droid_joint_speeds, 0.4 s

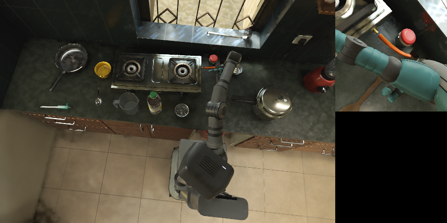R joints -16 54 -47 51 38 80 -20, 581 -34 200, -50 -1 -87, 87 1 -50, 40, tips 99 -3 42, 18 50 106, 3 50 105. Torso joints 549. Base. Camera -66 250 1402, 30 3 -95, 10 -99 1

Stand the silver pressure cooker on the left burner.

[0.00, 0.00, 0.00, 0.00, 0.00, 0.00, 0.00, 0.50, 0.000, 0.000, 0.000, 0.000, 0.000, 0.000, 0.000, 0.000, 0.000, 0.000, 0.018, -0.230, 0.004]
